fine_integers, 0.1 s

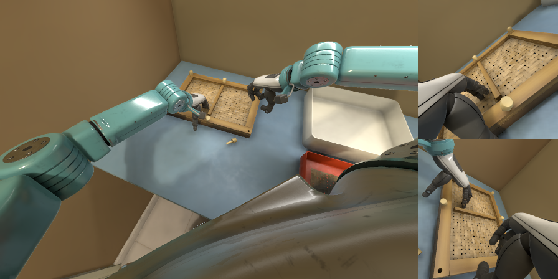R 413 -347 127, 0 0 -100, 100 7 0, 21, tips 16 22 107, 17 72 108, 6 44 74. L 529 -182 32, -4 -10 -99, -70 71 -4, 96, tips 15 12 123, 24 -106 124, 6 -106 125. Base. Head -26 57. Camera 137 -30 513, 49 -23 -84, -44 -90 0
41290,-34729,12684,-21369,-23022,-2,2066,1627,2230,10668,1652,7231,10801,626,4360,7448,52900,-18155,3193,11655,-28355,1175,9600,1506,1220,12295,2394,-10563,12431,640,-10641,12515,0,0,0,-4502,10007

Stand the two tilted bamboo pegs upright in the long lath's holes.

41287,-34725,12653,-21351,-23055,-31,2072,1637,2232,10650,1629,7246,10804,627,4376,7385,52900,-18155,3593,11655,-28355,1174,9600,1516,1264,12280,2385,-10568,12466,600,-10633,12512,-13,-17,-4,-4500,10007
